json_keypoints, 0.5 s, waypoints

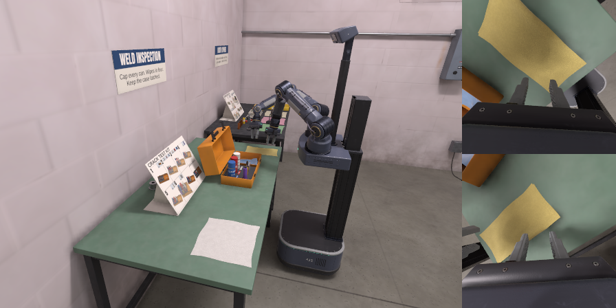R 527 -219 87, -3 42 -91, 82 -51 -26, 39. L 388 -125 84, 12 13 -98, -81 -55 -17, 39. Base. Camera 215 1754 804, 23 -89 -40, -97 -26 2
{"right": {"points": [530.1, -269.7, 195.6, 502.4, -204.1, 94.6, 550.7, -234.1, 79.1]}, "left": {"points": [373.2, -140.8, 202.2, 363.9, -141.7, 79.0, 411.9, -109.0, 89.2]}, "base": [0.0, 0.0, 0.000]}

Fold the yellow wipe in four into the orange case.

{"right": {"points": [492.7, -255.4, 182.7, 460.4, -204.3, 74.5, 521.4, -213.8, 69.6]}, "left": {"points": [411.3, -93.6, 189.2, 387.2, -104.6, 68.0, 448.9, -92.5, 71.0]}, "base": [0.0, 0.1, 0.000]}
